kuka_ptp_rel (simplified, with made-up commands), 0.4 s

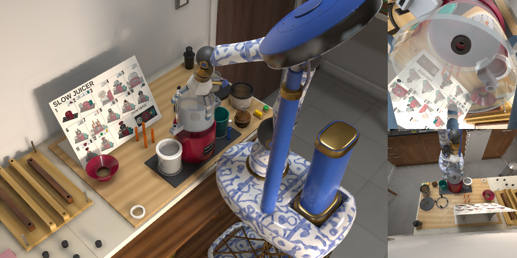R joints -37 -15 -16 129 -15 54 -82, 373 68 282, 25 -5 -97, -32 94 -13, 142, tips 0 -83 145, 71 41 146, -70 41 146. Torso joints 589. Base. Camera -516 971 1433, 49 -50 -72, -71 -71 0

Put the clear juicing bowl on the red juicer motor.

PTP_REL {A1 0.39, A2 2.54, A3 -0.11, A4 3.56, A5 -0.42, A6 -5.74, A7 1.17}
GRIP(133.8)
